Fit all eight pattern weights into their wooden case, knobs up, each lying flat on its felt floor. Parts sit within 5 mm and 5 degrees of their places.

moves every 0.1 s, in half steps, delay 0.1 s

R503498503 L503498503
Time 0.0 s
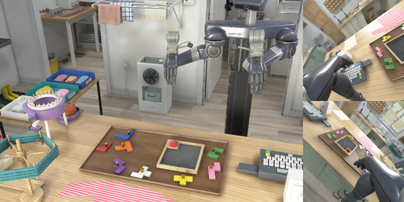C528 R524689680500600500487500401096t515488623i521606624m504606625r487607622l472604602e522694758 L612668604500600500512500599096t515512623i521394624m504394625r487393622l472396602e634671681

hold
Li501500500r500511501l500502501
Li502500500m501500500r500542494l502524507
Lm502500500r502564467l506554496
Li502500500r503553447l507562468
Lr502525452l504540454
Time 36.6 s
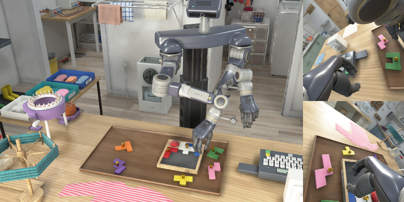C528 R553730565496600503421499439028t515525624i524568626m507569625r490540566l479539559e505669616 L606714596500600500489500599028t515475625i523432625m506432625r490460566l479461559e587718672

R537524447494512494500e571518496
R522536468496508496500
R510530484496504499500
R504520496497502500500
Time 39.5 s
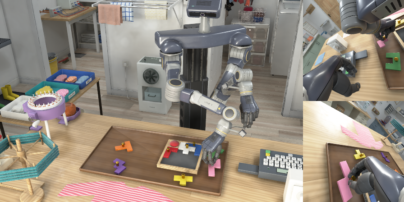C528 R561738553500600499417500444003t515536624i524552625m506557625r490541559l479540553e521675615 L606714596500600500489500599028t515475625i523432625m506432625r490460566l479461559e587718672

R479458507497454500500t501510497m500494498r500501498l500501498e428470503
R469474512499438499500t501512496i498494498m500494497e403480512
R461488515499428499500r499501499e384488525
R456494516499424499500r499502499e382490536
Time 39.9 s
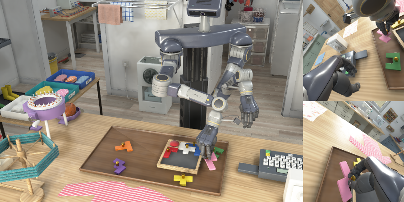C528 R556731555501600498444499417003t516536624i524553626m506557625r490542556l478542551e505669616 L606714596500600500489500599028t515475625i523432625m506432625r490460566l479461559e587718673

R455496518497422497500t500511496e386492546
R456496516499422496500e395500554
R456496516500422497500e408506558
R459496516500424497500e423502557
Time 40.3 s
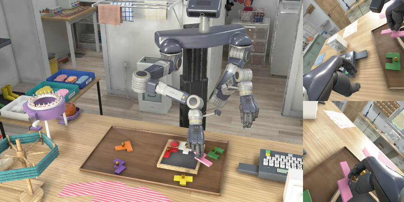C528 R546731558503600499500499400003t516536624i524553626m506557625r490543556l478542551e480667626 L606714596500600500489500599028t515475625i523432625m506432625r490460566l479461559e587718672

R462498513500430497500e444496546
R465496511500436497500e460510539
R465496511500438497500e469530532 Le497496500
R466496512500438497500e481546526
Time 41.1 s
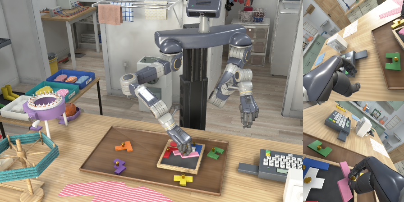C528 R529730563506600504584497446003t515536624i524552626m506557625r490543556l478542551e464678641 L606714596500600500489500599028t515475625i523432625m506432625r490460566l479461559e587718673

R458496518503420497500e544500457
R462496516501422499500e553482448
R465496513501428501500
R472502512501438501500
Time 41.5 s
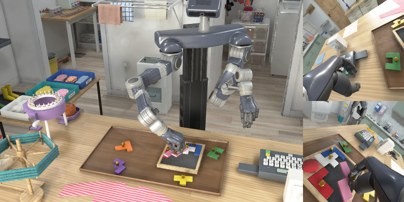C528 R519731566505600509600495502003t515536624i524552626m506557625r490543556l478542551e472679633 L606714596500600500489500599028t515475625i523432625m506432625r490460566l479461559e587718673

R479508510501450501500e561484456
R489520509503468503500e553492465
R494530506501482504500e542504477
R499526504500492503500
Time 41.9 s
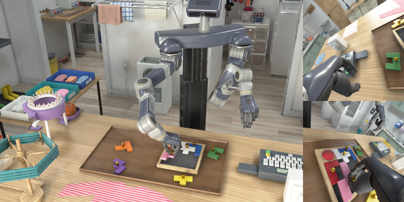C528 R515734567501599511594495532003t515536624i524552626m506557625r490543556l478542551e484677625 L606714596500600500489500599028t515475625i523432625m506432625r490460566l479461559e587718673

hold
hold
hold
R503496506
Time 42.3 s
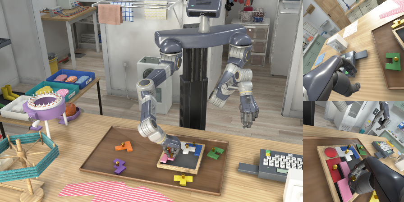C528 R515737567500599511594496534003t515536624i524552626m506557625r490543556l478542551e486678624 L606714596500600500489500599028t515475625i523432625m506432625r490460566l479461559e587718673

hold
R501498504501496501500
R501498504503490500500
R504500504501490501500
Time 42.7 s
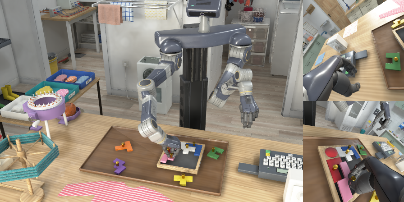C528 R515737567500599512593496537003t515536624i524552626m506557625r490543556l478542551e487678623 L606714596500600500489500599028t515475625i523432625m506432625r490460566l479461559e587718673

R504502504501496501500
R501506504
R500510506
R499508507
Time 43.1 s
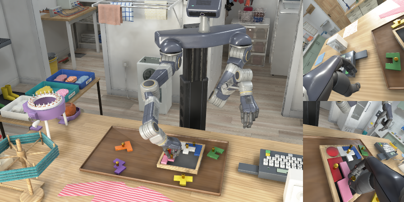C528 R515739567499599513592495539003t515536624i524552626m506557625r490543556l478542551e491678621 L606714596500600500489500599028t515475625i523432625m506432625r490460566l479461559e587718673

R497504509
R496502510499498501500
R496502510
hold
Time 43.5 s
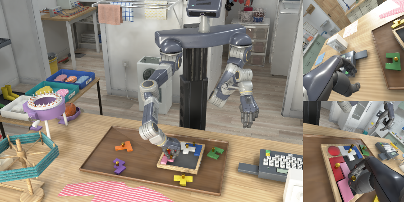C528 R514740568499599512591496540003t515537624i524552626m506557625r490543556l478542551e490679622 L606714596500600500489500599028t515475625i523432625m506432625r490460566l479461559e587718673

R500504506
hold
hold
Rt500510497i498495498 L500500503500510500500
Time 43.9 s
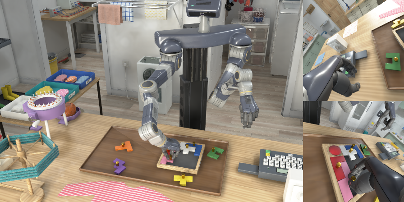C528 R514741568499599512591496540003t515536624i524552626m506557625r490543556l478542551e489680622 L606714596500600500489500599028t515475625i523432625m506432625r490460566l479461559e587718673

R501498504t500504499i499498499m500497499 L493504502500520500500
Rt500499500i500501500m500501500 L484510499500528500500
Rt500498500i500502500m500502500 L479514496500536500500
Rt500497500i500503500m500503500 L470518493500544500500
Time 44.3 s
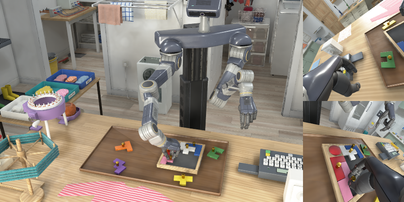C528 R514741568499599512591496540006t515535624i524553626m506558625r490543556l478542551e490680622 L603716596500600500505500600028t515475625i523432625m506432625r490460566l479461559e588718672

R501494504t500497500i500504500m500504500 L466522492500548500500
R501478504t500491500i500514500m500510500r500499502l500499501 L466522492499548501500
R500462506t500493500m500508500r500498506l501498505 L465522494499548501500
R492454511499502499500t500494500r500499504l500499504 L463522492499550501500e504492487
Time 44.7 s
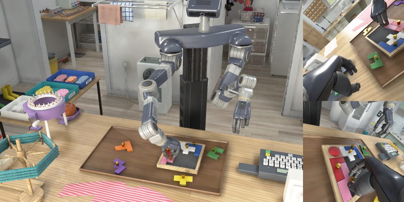C528 R514738568499599512591496540019t515529624i524562626m506565625r490542557l478541551e489679622 L595721593500600500540500592028t515475625i523432625m506432625r490460566l479461559e590719671

R478456517499506499500r501497504l500500505 L463522492500550500500
R454470528497510500500r500498504l500499504e440490534 L463520492500548500500
R434484539496514501500m501500500l501499504e423494551 L464522491499548501500
R415492548494516500500r500500502e418500565 L463522492499548501500
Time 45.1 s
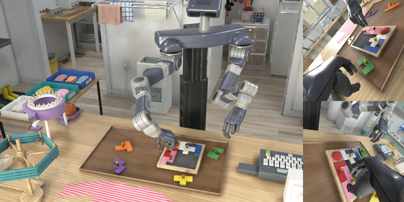C528 R506731572499599510594497535028t515525624i524568626m506568625r490539563l478540557e479676628 L587726591500600500571500570028t515475625i523432625m506432625r490460566l479461559e591717669

R402496556496516499500r500500502e425504572 L465520494500548500500
R396498559494516500500r500501502e432504576 L466514492500548500500
R398498557494518500500l500500501e442502575 L466510492499548501500
R398498557494518500500e452502570 L466504492499548501500
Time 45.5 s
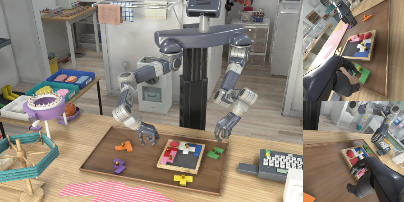C528 R484731584500600506597498523028t515525624i524568626m507568625r490540565l479539559e461676644 L579730589500600500592500539028t515475625i523432625m506432625r490460566l479461559e593713663

R399498556494516500500e462500566 L466500492500548500500
R408498553496514501500 L467498494500546500500
R417500545496514501500 L472502495499540501500
R437516537496512501500 L479516496499532501500
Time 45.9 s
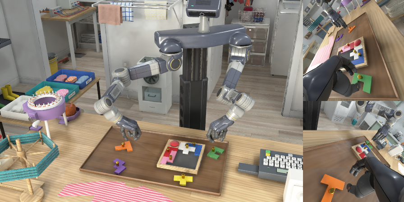C528 R463731595501600502599499511028t515525624i524568626m507568625r490540566l478539560e452676660 L571731587500600500600500505028t515475625i523432625m506432625r490460566l479461559e595706656

R457530528497510503500 L486530497500526500500
R476532516 L493532499500516500500
R490524507500502500500 L499524501499508501500
R500512503 L500514503
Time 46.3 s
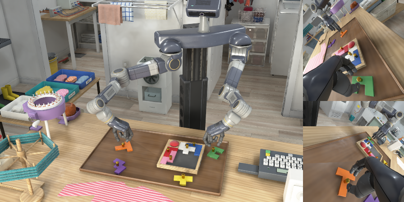C528 R454737599500600500600500505028t515525624i524568626m507568625r490540566l478539560e450679666 L568737586500600500599500488028t515475625i523432625m506432625r490460566l479461559e597702653

hold
hold
hold
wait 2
L503496506
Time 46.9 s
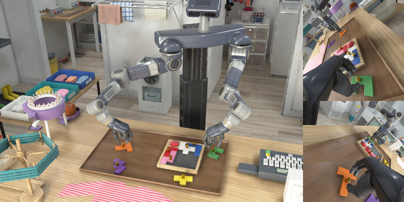C528 R454738599500600500600500505028t515525624i524568626m507568625r490540566l478539560e450680666 L568738586500600500599500487028t515475625i523432625m506432625r490460566l479461559e597702653

hold
hold
hold
R501510504t500504500i500495500m500496500
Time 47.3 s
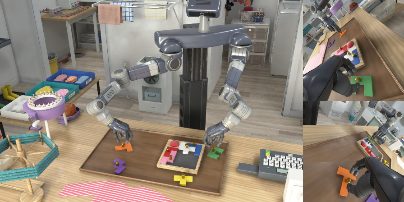C528 R454738599500600500600500505028t515525624i524568626m507568625r490540566l478539560e450680666 L568738586500600500599500487028t515475625i523432625m506432625r490460566l479461559e597702653

R501522504i500494500m500495500e503504494
R501526504t500504500i500494500
R500522503t500504500i500494500m500495500
R500514503t500504500i500494500m500495500
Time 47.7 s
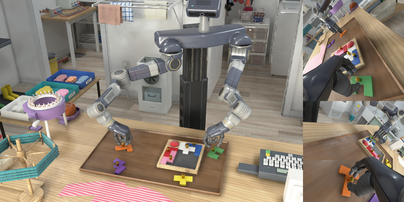C528 R454743600500600500600500505019t515529624i524562626m507563625r490540566l478539560e450681666 L568738586500600500599500487028t515475625i523432625m506432625r490460566l479461559e597702653

R503502503i500494500m500495500
Rt500504500i500494500m500495500
Rt500504500i500494500m500495500
Rt500504500i500494499m500495500
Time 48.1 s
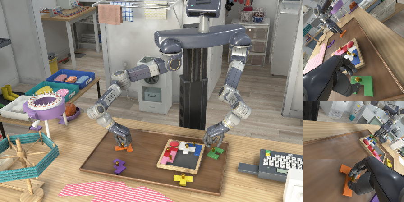C528 R454744599500600500600500505009t515533624i524556626m507557625r490540566l478539560e451682666 L568738586500600500599500487028t515475625i523432625m506432625r490460566l479461559e597702653

Rt500501500i499497499m500499500
Rt500505498i499496498m499498498r500500499l501500499
Rt501511497i498495498m499496498r500500497l501500497
Rt502514495i498493497m499495497
Ri498494498r500500497
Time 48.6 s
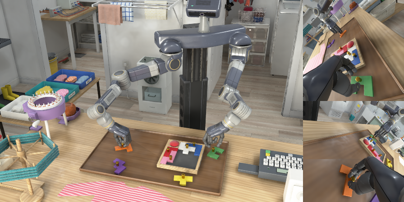C528 R454744600500600500600500505005t515534624i524554626m506555625r490540564l479539558e451682666 L568738586500600500599500487028t515475625i523432625m506432625r490460566l479461559e597702653

Rt502512496i498493497m500494497r500500497l501500497
Rm500495498
R503494503r500500497
R503474503r500500497l500500498
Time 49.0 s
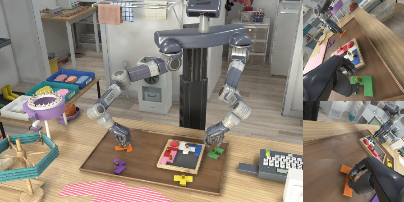C528 R454744599500600500600500505004t515535624i524554625m506555625r490540561l479539555e451682666 L568738586500600500599500487028t515475625i523432625m506432625r490460566l479461559e597702653

R503452503499502501500
R511444497500514500500t501511497r500501497l500500498
R525446491500530500500e491486521
R546458481499548499500e488492536
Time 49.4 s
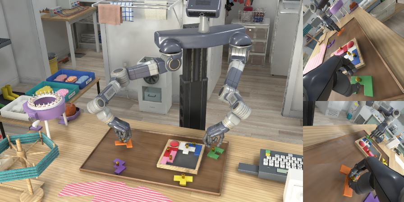C528 R456735599500600500600500498004t515536624i524554625m506555625r490540558l479539553e450680668 L568738586500600500599500487028t515475625i523432625m506432625r490460566l479461559e597703653

R563474472499564496500r499501499l500501499e490504548
R583488463499576496500e494518547
R594494457497582497500e495512540
R594496457497578497500m500494497r500502499l500501499e496498524
